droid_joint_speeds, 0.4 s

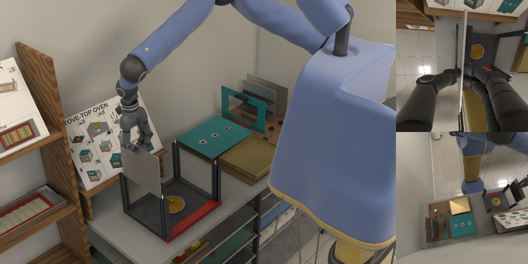R joints 117 -15 -118 86 -62 28 -78, 662 300 391, 0 -9 -100, -1 -100 9, 0, tips 0 -11 176, 15 9 178, -15 9 178. Torso joints 903. Base. Camera -581 1253 1440, 59 -60 -54, -72 -69 -2

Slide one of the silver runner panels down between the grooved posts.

[-0.02, 0.00, -0.01, 0.00, 0.01, -0.02, 0.00, 1.00, 0.000, 0.000, 0.000, 0.000, 0.000, 0.000, 0.000, 0.000, 0.000, 0.000, 0.000, 0.000, 0.000]
